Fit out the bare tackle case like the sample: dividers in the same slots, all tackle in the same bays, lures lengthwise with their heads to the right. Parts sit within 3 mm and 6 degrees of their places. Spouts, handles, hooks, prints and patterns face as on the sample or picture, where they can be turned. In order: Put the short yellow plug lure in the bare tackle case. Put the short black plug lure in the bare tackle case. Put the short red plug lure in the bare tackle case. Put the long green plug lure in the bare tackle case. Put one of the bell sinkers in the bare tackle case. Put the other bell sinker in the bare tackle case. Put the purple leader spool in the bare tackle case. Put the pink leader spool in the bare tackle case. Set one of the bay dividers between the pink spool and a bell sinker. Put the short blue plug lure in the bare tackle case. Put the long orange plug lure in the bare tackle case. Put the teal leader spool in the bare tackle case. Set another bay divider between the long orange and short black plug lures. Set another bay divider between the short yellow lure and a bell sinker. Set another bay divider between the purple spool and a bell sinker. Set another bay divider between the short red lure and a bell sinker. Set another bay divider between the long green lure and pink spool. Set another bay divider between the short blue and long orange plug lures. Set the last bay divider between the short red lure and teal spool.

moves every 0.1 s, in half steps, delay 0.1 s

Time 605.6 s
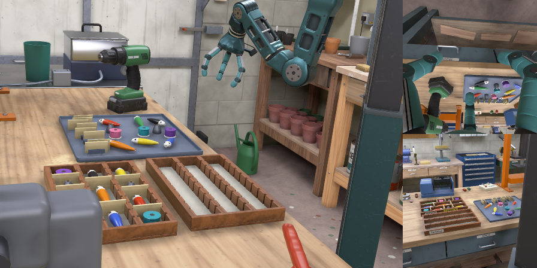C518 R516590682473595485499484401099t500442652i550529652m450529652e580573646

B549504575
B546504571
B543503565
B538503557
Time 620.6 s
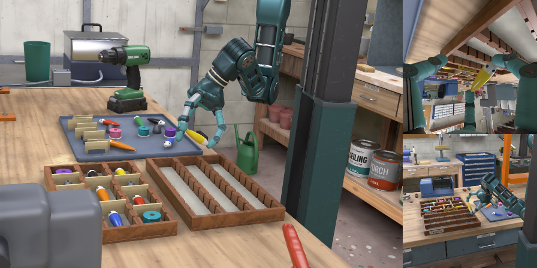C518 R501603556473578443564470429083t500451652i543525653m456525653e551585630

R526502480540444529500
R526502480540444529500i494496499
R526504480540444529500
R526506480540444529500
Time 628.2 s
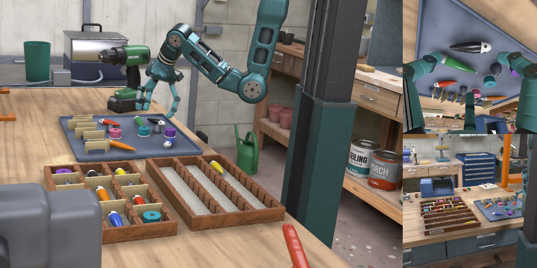C518 R468610640481595476538485409098t500443652i550529653m451529652e543585632

R498532499t500504500i498499500m503498500
R500524500t500506500i496498500m505497500
R500516500
Rt500505500i496498500m504498500
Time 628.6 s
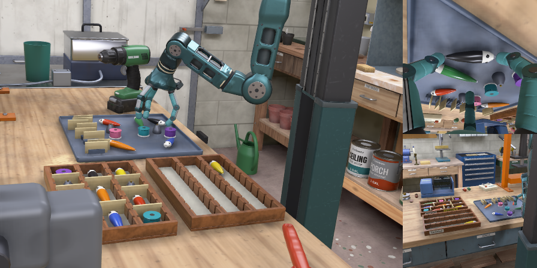C518 R468617640481595476538485409091t500447652i548527653m454527652e546585632

R500502500t500501500i499500500m501499500
Rt500504500i494497500m506497500
Rt500508499i490494499m510494499
Rt500510499i487493498m512493498
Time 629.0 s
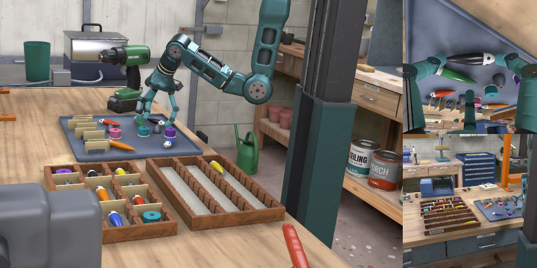C518 R468618640481595476538485409086t500449652i545526653m456525652e547585632

Rt500508499i490494499m507496499
R500498500t500506499i493496499m501499500
R500482500t500505500i495497500m497502501
R498462499t500504500i496498500m496502501
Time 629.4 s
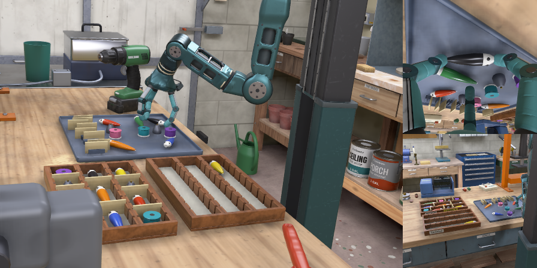C518 R468618640481595476538485409076t500451652i544525652m466520651e547585632

R501450493498506503500t500503500i497498500m496502501
R504446485493512505500m497502501
R505456471484526510500t500502500i497498500m497502500
R506472454475540516500i497498500
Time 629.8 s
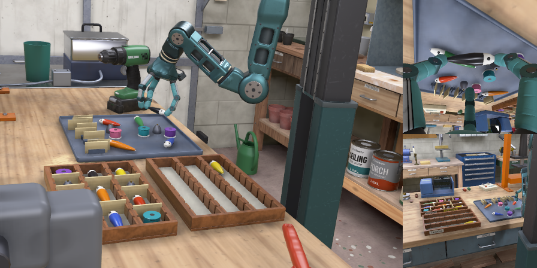C518 R468607637476593474532483407080t500451652i544526653m462522652e544585632

R508482438464550517500
R512488430455554515500i498498500m499501500
R511492427450556512500
R510496423448556507500
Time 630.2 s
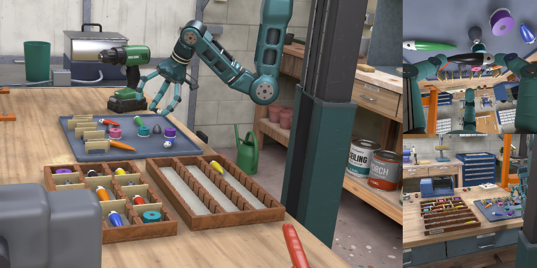C518 R469603625455582464504462408082t500450653i545526653m460523652e551585632

R511498419449556503500t500502500
R514500414447556499500
R520500411450558496500
R525500407452558496500
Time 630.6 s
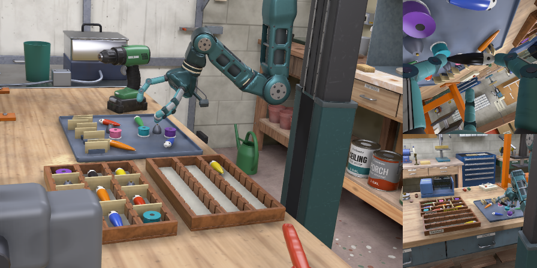C518 R472602605434564460467428439082t500450653i545526653m460523652e559585634

R529500406455560492500
R535500408457562486500
R540500411458562482500
R543500417459560478500
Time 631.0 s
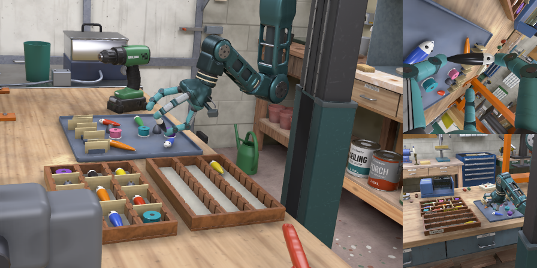C518 R479602585422558475444419486082t500450653i545526653m460523652e557585637

R545498424461558472500
R543496432460556466500
R542498441461554462500
R537498447465552457500
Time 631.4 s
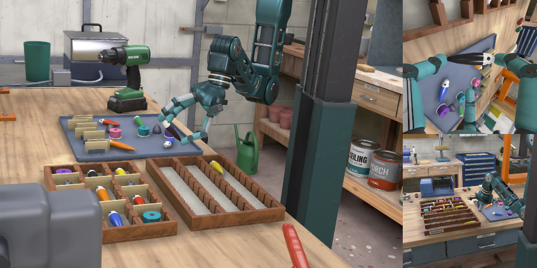C518 R489602570429570490432436536082t500450653i545526653m460523652e550585630

R533498452469552455500
R529500457473554453500
R529502460479556453500
R527502463482556452500
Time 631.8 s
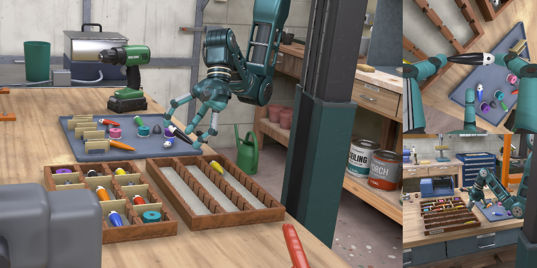C518 R497602560454589498439470574082t500450653i545526653m460523652e544584620

R526502464487556452500
R523504465493558451500
R522508466500558452500
R520512468507556452500
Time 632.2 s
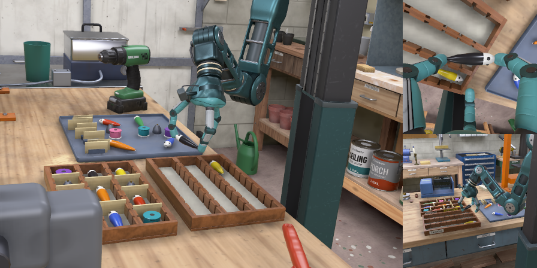C518 R504603552489599503471494596082t500450653i545526653m460523652e538582612

R519514469512554456500
R517518472514548463500
R513524480511534473500
R509526489508522483500
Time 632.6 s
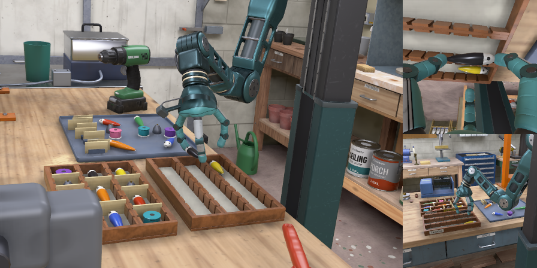C518 R509607545523597510506488599082t500450653i545526653m460523652e532579605

R505516497
R501506498501502498500
hold
hold
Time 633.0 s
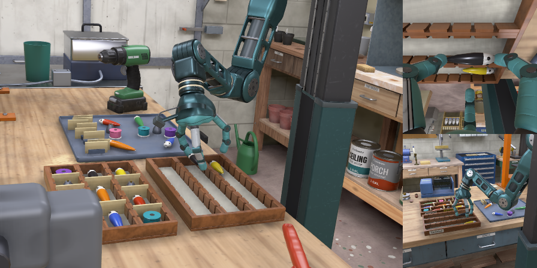C518 R510610544529595512512484598082t500450653i545526653m460523652e531578604

R500508500499500502500
R500516500499502502500
R500524500
R500526500
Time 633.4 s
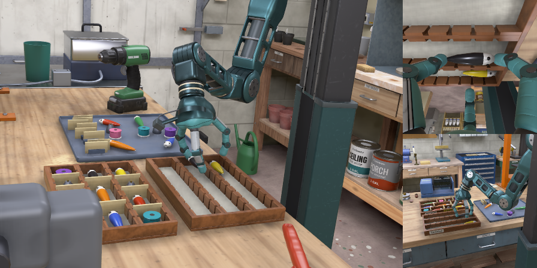C518 R510613544528595511513485598082t500450653i545526653m460523652e532579605

R502524501
R502516501t500501500i498499500
R500510500i499500500
Rt500499500i501500500
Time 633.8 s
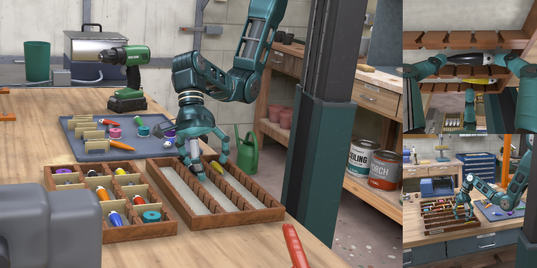C518 R510617544529595511513485598082t500450653i545526653m460523652e533579606

Rt500499500i501501500m499501500
Rt500498500i502501500m498501500
Rt500497500i502501500m497502500
Rt500496500i504502500m494504500
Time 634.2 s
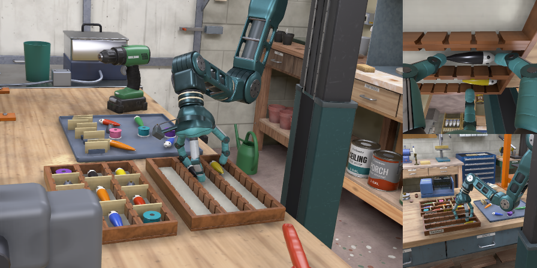C518 R510617544528595511513485598085t500448653i546527653m459524652e533579606

Ri502501500m494504500
hold
R501498498502500501500
R502494497513498506500
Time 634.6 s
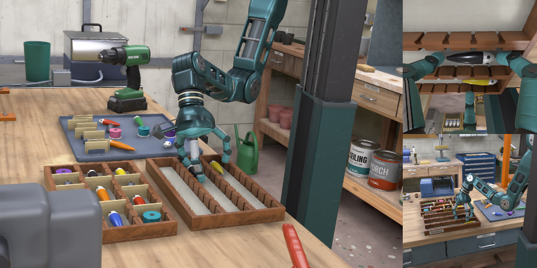C518 R510617544528595511513485598094t500445653i548528653m453527652e533579606

R504488498525498510500
R504488498530500511500
R501490498527500511500
R497492508519500508500
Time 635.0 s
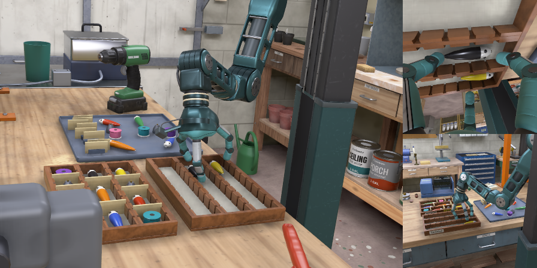C518 R510615544522593528514469594094t500445653i548528653m452527652e532577600

R495496516
R492500519
R494500518
R497500510
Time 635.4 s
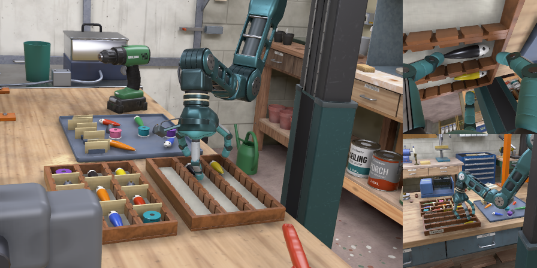C518 R509614548520592534515463592094t500445653i548528653m452527652e532576598

R498500503
hold
hold
hold
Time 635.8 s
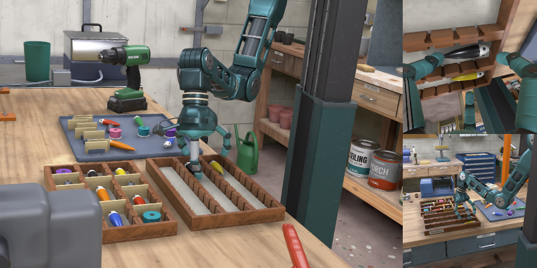C518 R508614548520592534515463592094t500445653i548528653m452527652e532576599

R500478500
R499458502
R495454506499500502500
R486460517498502503500t500497500i502501500m497501501
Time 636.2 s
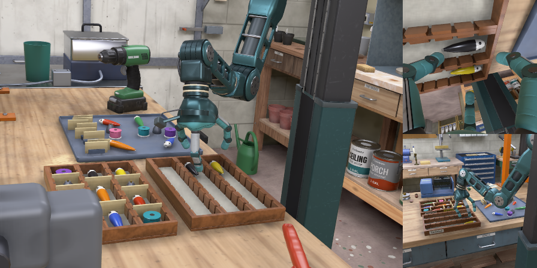C518 R508609549519592533515464592094t500445653i548528653m452527652e531576598

R467472538492502507500
R446484559487504507500m498501500
R429492577481506511500
R421498588479508514500
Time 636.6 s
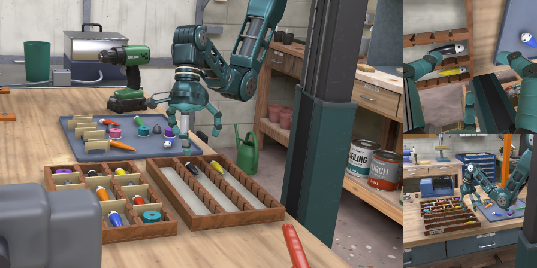C518 R499603558515596525519472594099t500442653i550529653m450529653e529577603

R418500591477508513500
R418500591477506513500
R419500589479508514500
R419502589479508514500
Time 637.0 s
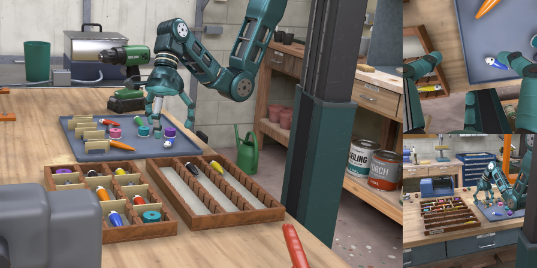C518 R481603578506600506526492596099t500442653i550529653m450529653e529581617

R418502591477508513500
R417500592479508511500
R415500591479508511500
R416502589476508511500
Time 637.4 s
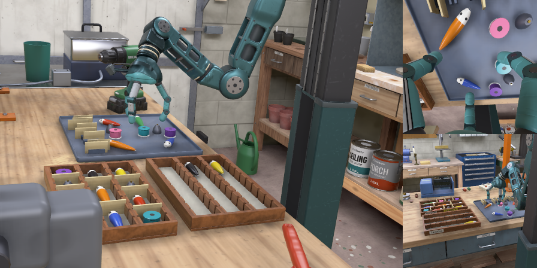C518 R462603597497599489532512594099t500442653i550529653m450529653e527581627

R418502591476508511500
R418504591477508510500
R424508583480508509500
R436514572483506509500
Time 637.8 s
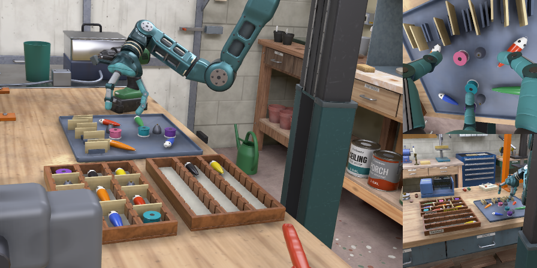C518 R444604616489595471536531588099t500442653i550529653m450529653e519579636

R456522549487504507500
R474524530492502504500
R489516511
hold
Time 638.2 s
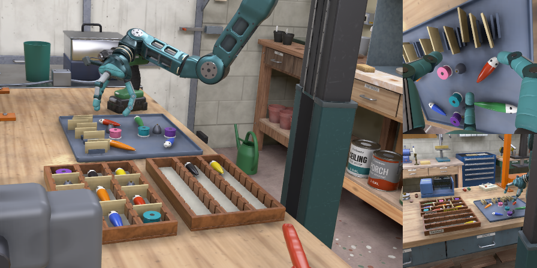C518 R435608626484591462536541584099t500442653i550529653m450529652e513575643

hold
R500500500
R500502500
R501514498
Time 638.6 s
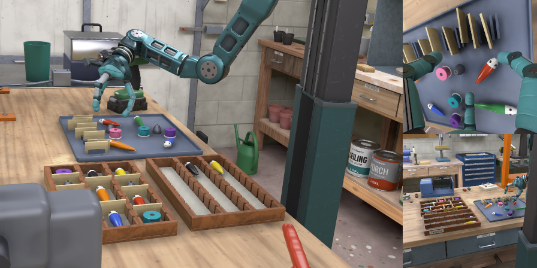C518 R435609626484591463536541584099t500442653i550529653m450529652e513575643

R504528498502502501500
R503534500
R501534498t500503500i498499500m502499500
R500524500t500505500i496498500m504498500
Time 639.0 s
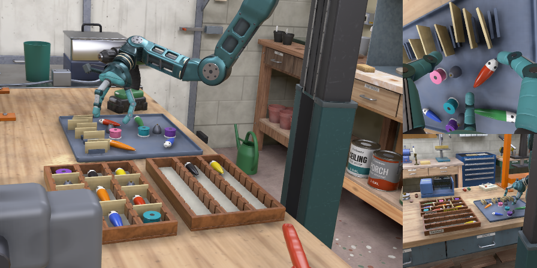C518 R435615626483592463537540584099t500442653i550529653m450529652e514576643

R500514500m504498500
R499508502t500503500i496498500m504498500
Rt500504500i496498500m504498500
Rt500501500
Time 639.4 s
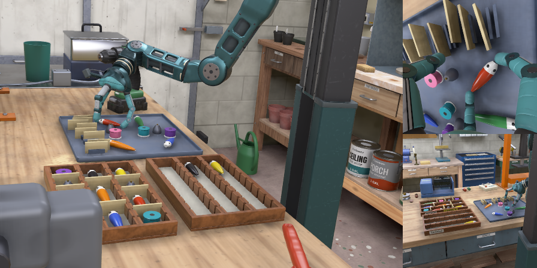C518 R435617626483592463537540584090t500447653i546527653m454527652e515576643

Rt500505499i493496499m508496499
Rt500509499i488493499m512493499
Rt500509499i488493498m512493498
Rt500498500i499500500m500500501
R501488498
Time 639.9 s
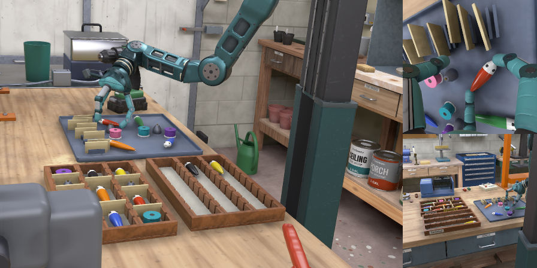C518 R435618626483592463537540584079t500456652i543525653m457525652e515576643

R501470498
R502456497500496503500m501499500
R505450494502492507500m502499499
R511454483508482519500
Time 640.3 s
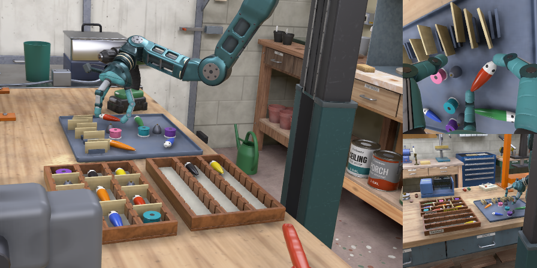C518 R436612625483591463536540584084t500451652i544525653m455526653e514576643

R519468469515470530500m502499499
R527480460520458539500i498499500m502499500
R530486455525452545500m503498500
R533492452528448548500
